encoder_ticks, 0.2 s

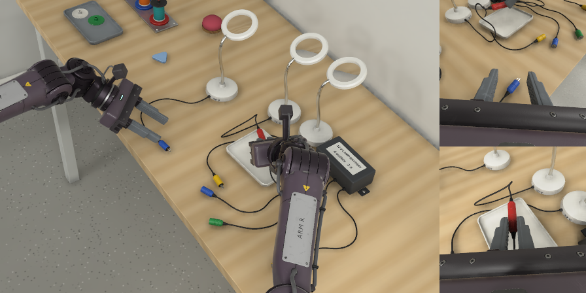R joints 83 43 -74 59 -46 8 -109, 779 -246 60, 67 45 -59, 56 -83 0, 13. L joints 95 14 -114 41 -14 55 -104, 729 -12 59, 13 -84 -52, -99 -12 -7, 45. Torso joints 530. Camera -186 -461 1106, 64 21 -74, 36 -93 4
2988,2536,1209,2717,1524,2140,804,13,3133,2208,748,2512,1884,2676,865,45,530

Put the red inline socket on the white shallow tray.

2975,2538,1208,2722,1540,2133,802,0,3118,2181,737,2455,1871,2718,886,45,530
